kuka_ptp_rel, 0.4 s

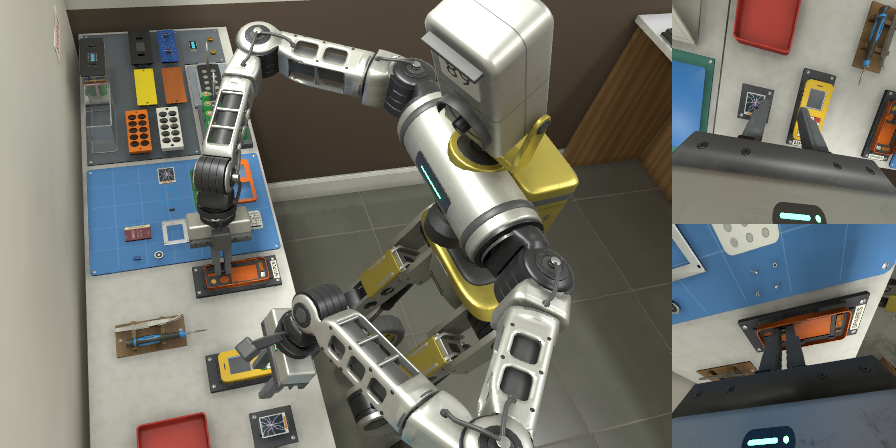R joints 89 40 -101 102 -87 64 -24, 441 -102 24, 2 27 -96, -100 9 0, 8. L joints 101 49 -104 122 -106 74 -109, 438 164 93, 34 -3 -94, -8 -100 0, 40. Torso joints 344. Base. Camera 572 534 1006, -30 -54 -78, -93 34 12

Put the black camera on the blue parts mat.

R: PTP_REL {A1 1.09, A2 0.26, A3 0.81, A4 0.41, A5 1.07, A6 1.31, A7 0.08}
R: GRIP(5.4)
L: PTP_REL {A1 -0.02, A2 -0.03, A3 -0.01, A4 -0.06, A5 0.00, A6 -0.02, A7 -0.03}
